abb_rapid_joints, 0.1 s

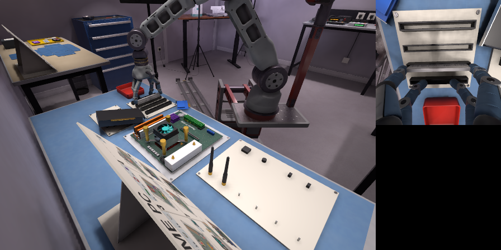R joints 86 30 94 0 56 -41, 354 -578 34, 0 0 -100, 70 -72 0, 121, tips 18 -69 147, 18 68 147, -18 32 151, -18 -33 151. Torso joints 260. Base. Camera 1159 -365 439, -81 -1 -59, -1 100 -1
MoveAbsJ [86.4,29.7,94.5,-0.1,55.7,-40.5], vmax, fine, tool0;
g_MoveTo 121.3;
Set_thumb [18.3,-69.1,146.8];
Set_index [18.4,68.2,147.5];
Set_middle [-18.4,32.3,151.1];
Set_ring [-18.4,-32.7,150.9];
Set_torso [260.1];
Set_base [0.0,0.0,0.0];

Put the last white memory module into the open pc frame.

MoveAbsJ [85.9,28.7,93.7,-0.1,57.5,-39.5], vmax, fine, tool0;
g_MoveTo 106.2;
Set_thumb [18.3,-44.5,150.8];
Set_index [18.4,32.4,150.7];
Set_middle [-18.4,31.1,151.0];
Set_ring [-18.4,-31.6,150.8];
